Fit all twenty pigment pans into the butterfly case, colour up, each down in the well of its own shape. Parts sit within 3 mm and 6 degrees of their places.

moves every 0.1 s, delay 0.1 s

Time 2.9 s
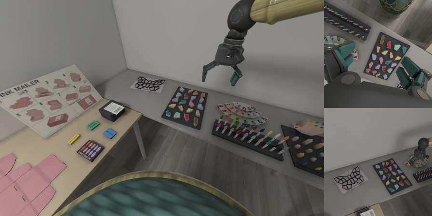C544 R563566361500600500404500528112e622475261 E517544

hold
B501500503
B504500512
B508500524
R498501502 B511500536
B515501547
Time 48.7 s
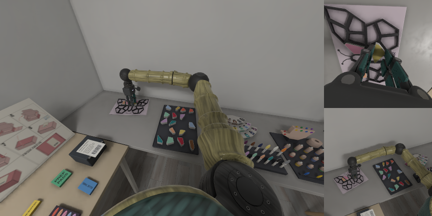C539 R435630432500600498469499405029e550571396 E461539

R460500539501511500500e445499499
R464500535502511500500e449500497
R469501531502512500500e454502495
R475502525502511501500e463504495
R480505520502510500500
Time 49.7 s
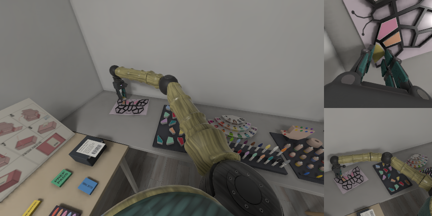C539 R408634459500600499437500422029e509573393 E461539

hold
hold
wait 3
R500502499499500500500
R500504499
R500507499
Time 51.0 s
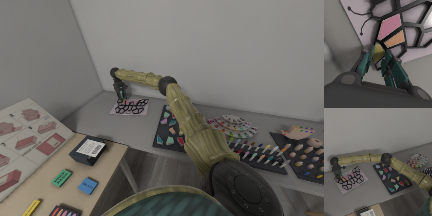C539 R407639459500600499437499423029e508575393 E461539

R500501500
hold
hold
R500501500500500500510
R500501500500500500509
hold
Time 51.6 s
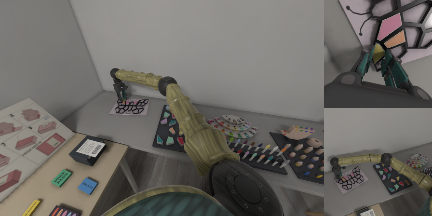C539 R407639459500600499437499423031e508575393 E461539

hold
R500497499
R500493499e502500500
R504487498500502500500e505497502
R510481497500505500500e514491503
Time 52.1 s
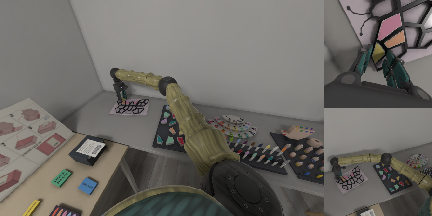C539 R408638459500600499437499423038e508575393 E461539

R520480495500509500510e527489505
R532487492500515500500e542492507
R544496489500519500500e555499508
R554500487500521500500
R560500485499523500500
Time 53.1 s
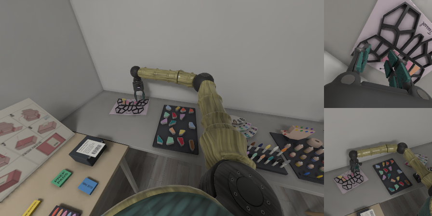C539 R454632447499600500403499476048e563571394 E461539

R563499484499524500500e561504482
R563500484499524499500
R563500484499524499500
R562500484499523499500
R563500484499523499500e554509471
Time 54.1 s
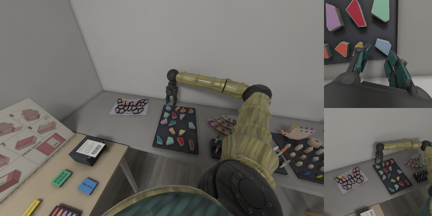C539 R521632431499600501419499559048e623576366 E461539

R558500485499523499500
R554501486499523499500
R547502488499524499500
R539503489500523499500
R531503491500521499500
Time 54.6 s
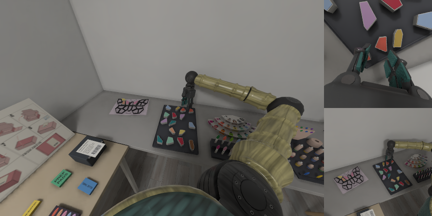C539 R550632423499600500452500588048e642581345 E461539

R523504493500519499500
R515504495500515499500
R508502496500510500500
R503500497500505500500
hold
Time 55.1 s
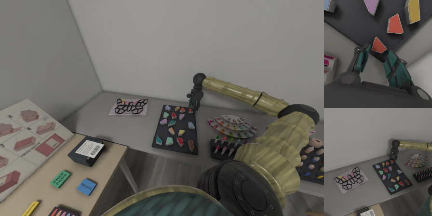C539 R561635419500600500482500598048e647584334 E461539

R498500498
hold
hold
hold
hold
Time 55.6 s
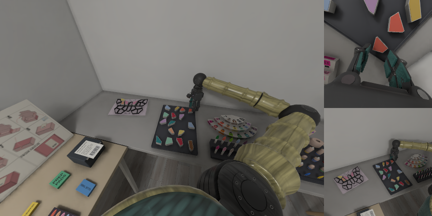C539 R560635418500600500483500599048e646584334 E461539

R499500500
hold
hold
R500502501
hold
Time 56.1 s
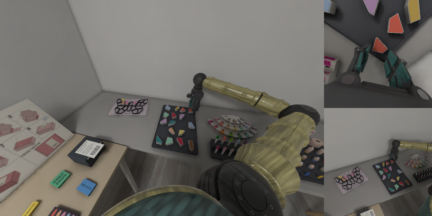C539 R561635419500600500483500599048e647584335 E461539

hold
hold
R500503500
R499505500
R498508500
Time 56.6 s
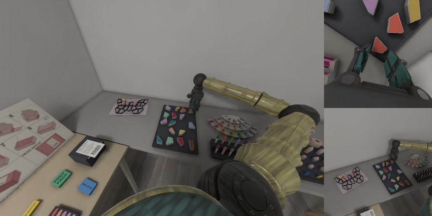C539 R562635420500600500483500599048e648584335 E461539

R499509500
R499508500500501500500
R499505499
hold
hold
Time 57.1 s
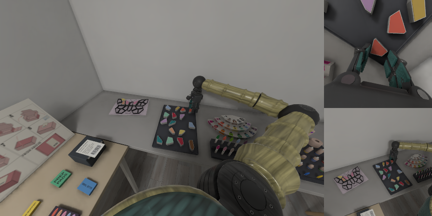C539 R562640420500600500484500599048e648584336 E461539

R499499499500500500483
hold
hold
hold
hold
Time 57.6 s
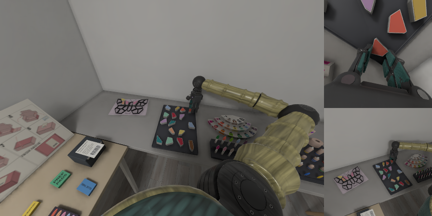C539 R561640419500600500484500599039e647584335 E461539

hold
hold
hold
R499499498
hold
hold
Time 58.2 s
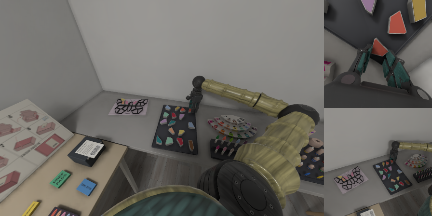C539 R560639419500600500484500599039e647584335 E461539

hold
R500496499
R499490499500499500500
R496482500500497500500
R491477501500494499500
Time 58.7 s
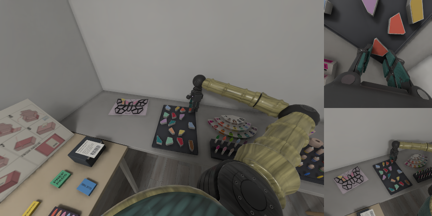C539 R560636419500600500483500599039e647584335 E461539

R481482503500487499500
R469490504500480500500
R455496506500473500500
R446499506500468500500
R439500507500466500500
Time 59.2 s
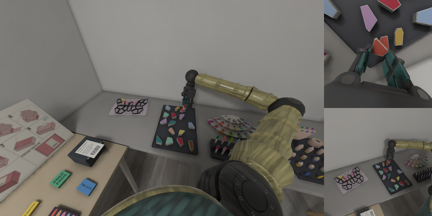C539 R545630421500600500450500586039e640581344 E461539

R437500508500466501500
R436499508500466501500
R436500508500466501500e458493537
R437500508500466501500e457496534
R438502508500465501500e453496533
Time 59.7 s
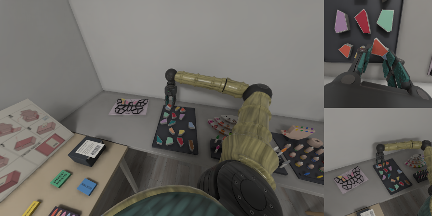C539 R511630426501600499408501539039e619575367 E461539

R438500510500465501500e451494531
R439501510500466501500e449495529
R439501510500466501500
R438500509501466501500
R436499508501466501500
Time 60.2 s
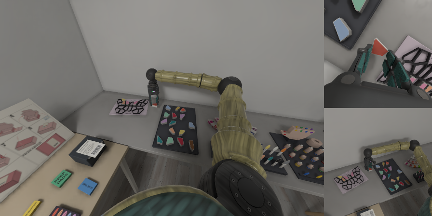C539 R479631432501600499403500475039e593572384 E461539

R436499508501465500500e441498519
R437499508501465500500e440500516
R437500508500466501500e439500513
R437499509500466501500e438500510
R437499509501465501500e437500507
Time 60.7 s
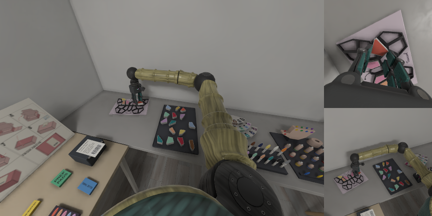C539 R445630436501600499438500422039e561570394 E461539

R439499508501465501500e440500503
R443499507501466501500e443500500
R449500507501466501500e447502498
R455501507501466501500e453503496
R463503506501466500500e459504495
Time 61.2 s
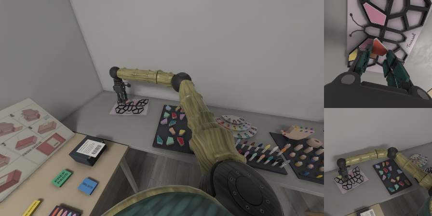C539 R414631440501600499498499400039e528571396 E461539

R470505505501468500500e469504494
R479506503501474501500e476504497
R486506502501480501500e485504498
R493505502501488501500
R497504501500494500500
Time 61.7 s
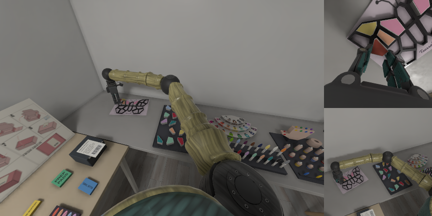C539 R401634442500600501545500411039e512573394 E461539

hold
R500500500
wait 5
R501499500
hold
hold
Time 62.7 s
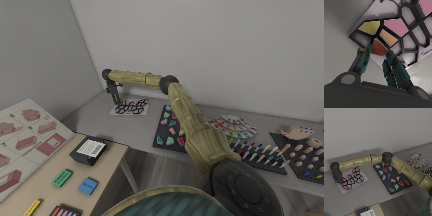C539 R401635443501600500548500412039e511574393 E461539

hold
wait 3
R499502499
R499504499501500500500
R499507499
R499508499
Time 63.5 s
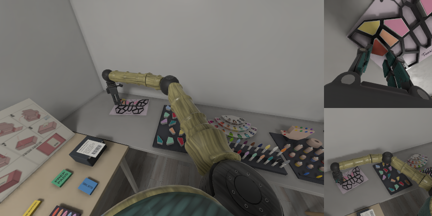C539 R400636443501600501548501412039e511574394 E461539

R500508499
R500506499
R500504499
R500503500
hold
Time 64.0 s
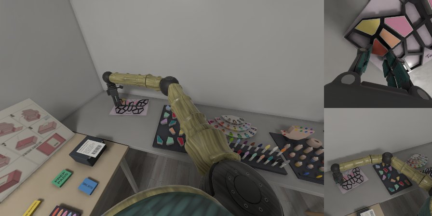C539 R400640442501600501548501412039e511575394 E461539

hold
hold
R500500499500500500510
R500500499500500500509
hold
hold
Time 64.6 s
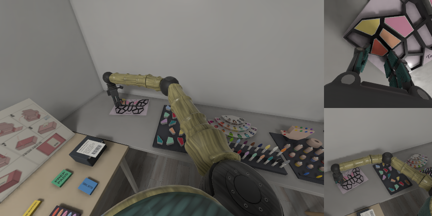C539 R400640442501600501548501412048e511575394 E461539

R500497500
R500493500e500499500
R503487498e505498501
R509481495500501500500
R519481492500503500505
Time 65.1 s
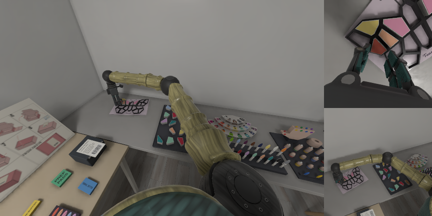C539 R402637442501600501548501412048e512575394 E461539

R530489486500504500500
R541495483500505500500e551498506
R550499479500506500500e558500505
R555500476499506500500e563499502
R558499475499506500500e565501499
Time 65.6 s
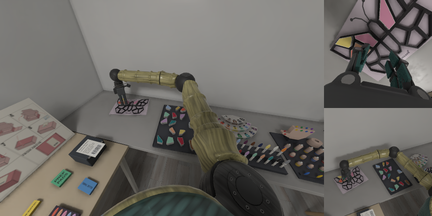C539 R422632433500600502539502408053e534571396 E461539

R558499475499506499500e561501496
R558501475499507499500e560502493
R558500474499507500500e562500489
R559500474499506500500e562503486
R559500474498506499500e557504484
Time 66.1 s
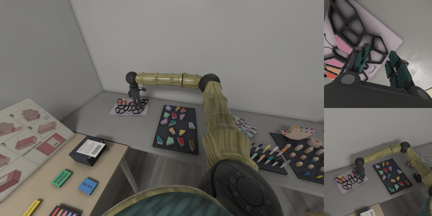C539 R453631420499600502528503404053e568571393 E461539

R558499475498506499500e556501481
R559500474499506499500e558503477
R559500474499507499500e558506474
R559500474499507499500e556507471
R558500475499506500500
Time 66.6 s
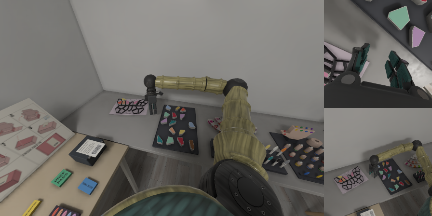C539 R484632406500600502517502401053e599574382 E461539

R558500474499506500500
R559500474499506499500
R558500474499506499500
R557500475499507499500
R555500476499507499500
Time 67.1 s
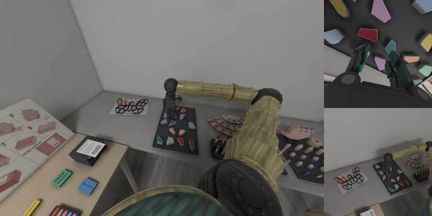C539 R515632393500600501506501400053e629577361 E461539

R551501478499506500500
R544502481499506500500
R538504483499507499500
R530505487499506499500e520503469
R522505490500505499500
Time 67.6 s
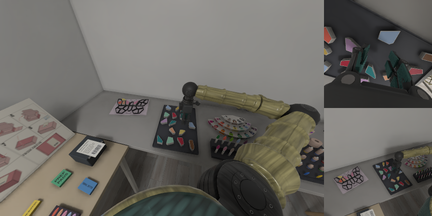C539 R539633383500600501493501400053e649583336 E461539

R515504493500504499500
R509503496500503500500
R505502498
hold
hold
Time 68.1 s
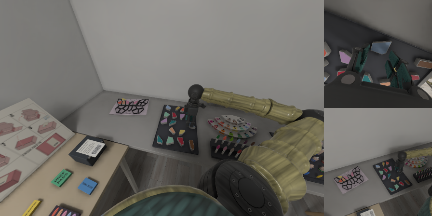C539 R545635380500600501488501401053e654583327 E461539

hold
hold
R498502500
R498505500
R498508500
R499509500
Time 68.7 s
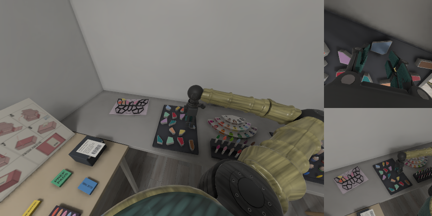C539 R545636380500600501488501401053e654583328 E461539

R499507500
R499505500
hold
R500501499
R500500499500500500483
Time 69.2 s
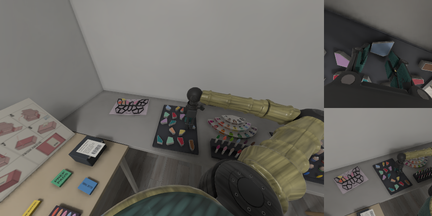C539 R545639380500600501488501401053e654583328 E461539

hold
hold
hold
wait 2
R500495500
R499489500
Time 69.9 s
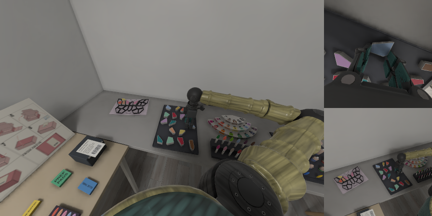C539 R545639380500600501488501401044e654583328 E461539

R496481501500499499500
R491475503500498499500
R481480506500495500500
R471490509500492500500
R460496514500489500500
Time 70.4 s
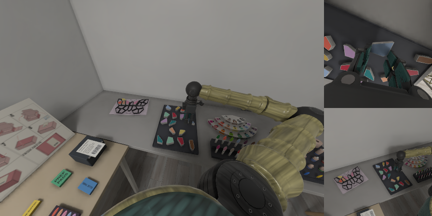C539 R541630382500600501492501400044e651583333 E461539

R451499518500487500500
R445500520500486500500
R442500520500486500500
R441499520501486501500
R441499520501486501500
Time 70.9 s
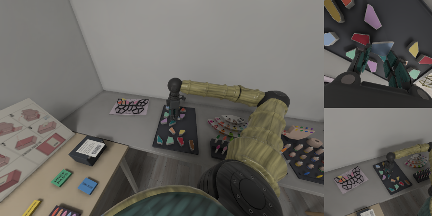C539 R515630391501600500515500401044e630577359 E461539

R441499520501486501500e447492540
R440500521501486500500e444495538
R441500521501486500500e446497533
R442500520501486501500
R442500520500486501500
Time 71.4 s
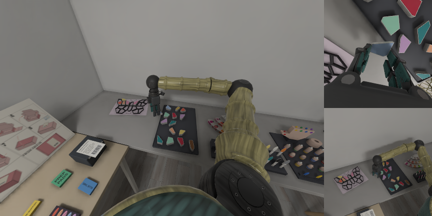C539 R483630402501600500541500409044e601573381 E461539

R442499521500486501500e445495522
R441499521501486501500e442499520
R441499521501486501500e441498517
R441500521501486500500e441498514
R442500520501485501500e443498510
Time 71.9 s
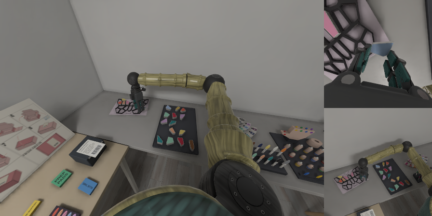C539 R452630413501600500563499422044e570571393 E461539

R444500520501486501500e445499507
R447500520501486501500e445502505
R451500518502486501500e451499502
R458502515502486501500e458502500
R466503513501486501500
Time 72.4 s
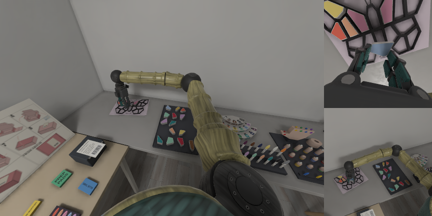C539 R422631424501600500581499442044e540571396 E461539

R473504511500487501500
R480507508501489500500
R487507505501492500500
R493505503501495501500
R497504502
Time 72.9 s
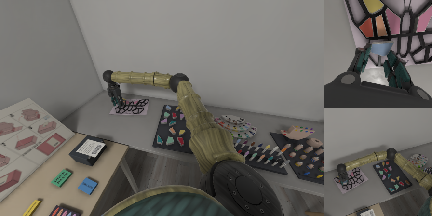C539 R409633429501600501592500461044e525572396 E461539

R499502501500499500500
R500501500
hold
hold
hold
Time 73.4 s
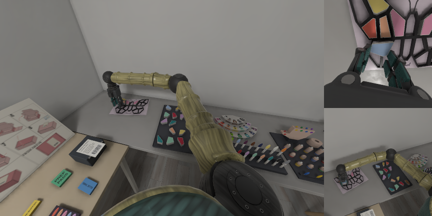C539 R408634429500600501593500463044e524572396 E461539

hold
R500502499
R500504499500501500500
R500507499e501505500
R500508500e501506500
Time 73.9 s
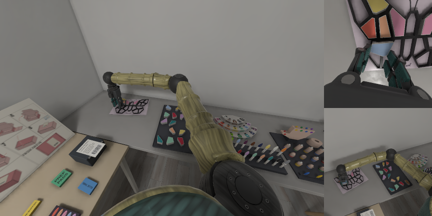C539 R408635429500600501593500462044e524573396 E461539

R500508500e501505500
R499505500e500504500
R500504499
R500503500
R500501500
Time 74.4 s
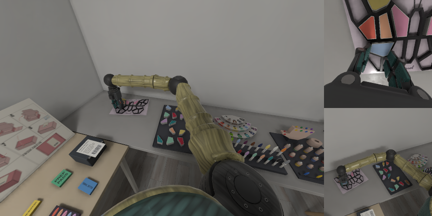C539 R408639429500600501593500462044e524575396 E461539

hold
hold
R500500499501500500510
R500500499501500500509
hold
hold
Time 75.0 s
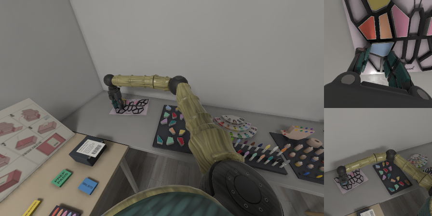C539 R408639429500600502593501462044e524575396 E461539

hold
hold
hold
hold
R500497500
R500493500
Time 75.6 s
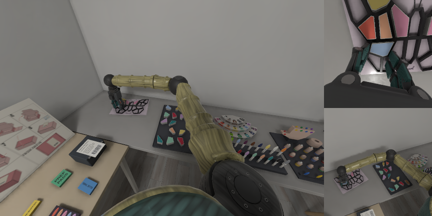C539 R408640429500600502593501462054e524575396 E461539

R503487498
R509481496500499500500
R519481492500497500503e520493502
R530489488499496500500e534497502
R541497485499495500500e543500502
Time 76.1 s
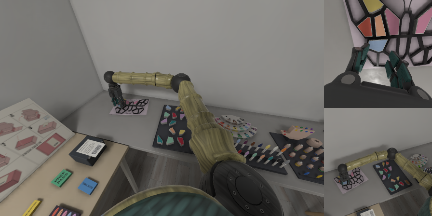C539 R412632428500600502593501464056e529572396 E461539

R550498482500494500500e554500500
R555498478500494500500e559499497
R557499477499494499500e560501494
R557500477499493499500e557503492
R558500477499493499500e558502489
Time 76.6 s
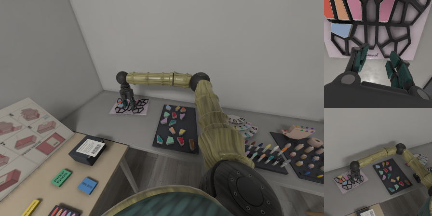C539 R438630418499600502597501474057e557570395 E461539

R559500477499494499500e557502486
R558501477498494499500e557504483
R557500477498494500500e556504480
R557499477499494500500e555505477
R555500478499494499500
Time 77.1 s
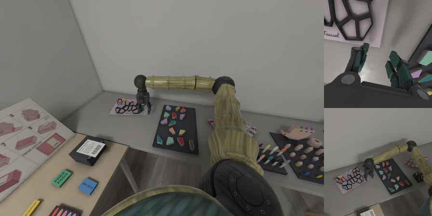C539 R469632405499600501599501486057e589574386 E461539

R551501480499493499500
R544502483499493499500
R537504485499494499500
R529505488499495499500
R522506491500495500500
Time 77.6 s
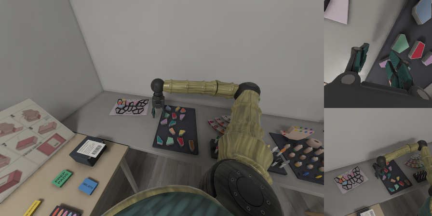C539 R494633396500600501600500498057e613576373 E461539

R515505494500496500500
R510504496500497499500
R505502498
R501501499
hold
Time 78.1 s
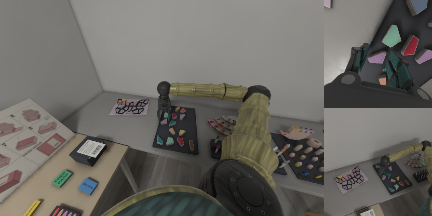C539 R502636393500600501600500504057e621577368 E461539

hold
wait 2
R499502500499500501500
R498505500
R498507500
R499508499
